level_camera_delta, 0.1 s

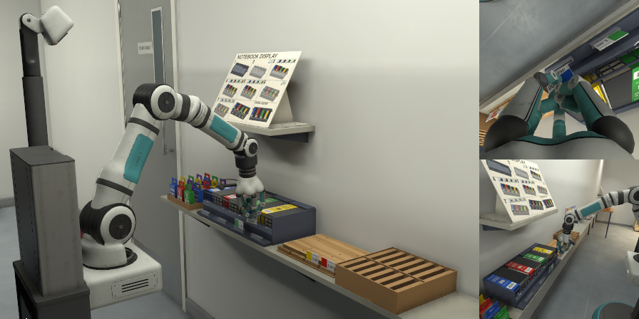R 34 527 1715, 8 99 12, 81 -13 57, 3, tips 0 -5 144, -14 4 118, 7 9 148, -6 10 148, 20 7 92. Base. Camera 637, 0 19 98, 100 2 0

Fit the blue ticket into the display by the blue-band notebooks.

R465502553496500501497t500500500i497501495m495495497r505496497l500500503 B500500500
